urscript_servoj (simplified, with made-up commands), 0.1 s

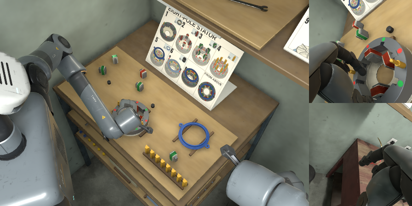R joints 63 84 -34 104 -99 82 -145, 555 -243 494, 0 0 -100, 100 0 0, 71, tips 17 -13 122, 29 105 124, 6 44 75, -13 40 67. L joints 19 64 -71 126 21 -112 129, 343 317 89, -26 21 -94, -44 -90 -8, 24, tips 17 -19 124, 26 -73 125, 6 -45 69, -13 -41 62. Torso joints 861. Base. Camera 240 -393 1200, 17 55 -82, 95 -31 -1
right: servoj([1.0923, 1.4737, -0.5951, 1.8124, -1.7362, 1.4278, -2.5318])
right: rq_move(67)
right: set_thumb([0.017, -0.013, 0.122])
right: set_index([0.029, 0.105, 0.124])
right: set_middle([0.006, 0.044, 0.075])
right: set_ring([-0.013, 0.040, 0.067])
left: servoj([0.3373, 1.1251, -1.2333, 2.2037, 0.3657, -1.9536, 2.2495])
left: rq_move(192)
left: set_thumb([0.017, -0.019, 0.124])
left: set_index([0.026, -0.073, 0.125])
left: set_middle([0.006, -0.045, 0.069])
left: set_ring([-0.013, -0.041, 0.062])
set_torso([0.861])
set_base([0.000, 0.000, 0.0000])

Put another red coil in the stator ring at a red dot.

right: servoj([1.0916, 1.4753, -0.5944, 1.8132, -1.7350, 1.4273, -2.5320])
right: set_index([0.029, 0.105, 0.123])
right: set_ring([-0.013, 0.040, 0.068])
left: servoj([0.3374, 1.1225, -1.2352, 2.1922, 0.3625, -1.9448, 2.2470])
left: rq_move(190)
left: set_thumb([0.017, -0.018, 0.124])
left: set_middle([0.006, -0.044, 0.073])
left: set_ring([-0.013, -0.040, 0.066])
set_base([0.000, 0.000, -0.0001])
